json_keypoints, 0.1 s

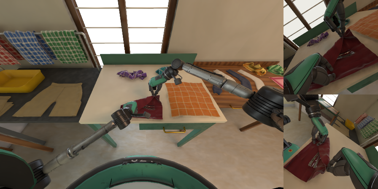R 481 -78 932, -8 0 -100, 4 100 -1, 0, tips 14 39 126, 16 52 126, 6 45 63, -11 43 56, -22 42 51. L 382 33 867, 10 -18 -98, -99 0 -10, 1, tips 15 -35 124, 16 -58 125, 6 -44 74, -10 -41 66, -21 -39 60. Base. Head 0 48. Camera 96 0 1393, 64 0 -77, 0 -100 0
{"right": {"points": [490.3, -77.6, 1051.5, 480.4, -88.1, 932.0, 481.2, -68.1, 931.8], "thumb": [14.1, 39.2, 125.9], "index": [16.5, 51.9, 125.8], "middle": [6.4, 45.0, 62.6], "ring": [-10.5, 42.7, 55.7], "little": [-22.0, 41.6, 51.1]}, "left": {"points": [370.1, 55.0, 984.2, 371.8, 33.4, 865.7, 392.4, 33.4, 867.8], "thumb": [15.2, -35.2, 124.4], "index": [15.8, -58.3, 125.4], "middle": [6.2, -43.7, 74.1], "ring": [-9.7, -40.5, 65.7], "little": [-21.4, -39.1, 59.8]}, "base": [0.0, 0.0, 0.000], "head": [0.001, 0.839]}

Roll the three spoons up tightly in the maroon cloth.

{"right": {"points": [490.5, -77.6, 1051.4, 480.6, -88.4, 931.9, 481.4, -67.9, 931.7], "thumb": [16.6, 59.2, 119.0], "index": [20.2, 33.6, 118.4], "middle": [6.4, 44.8, 63.2], "ring": [-10.8, 43.0, 55.4], "little": [-21.3, 40.7, 51.7]}, "left": {"points": [369.9, 54.8, 984.2, 372.7, 33.2, 865.7, 393.2, 33.2, 868.0], "thumb": [15.2, -35.5, 124.5], "index": [16.4, -58.5, 125.9], "middle": [6.1, -43.6, 74.2], "ring": [-9.7, -40.1, 66.2], "little": [-21.0, -39.0, 59.7]}, "base": [-0.2, 0.0, 0.000]}
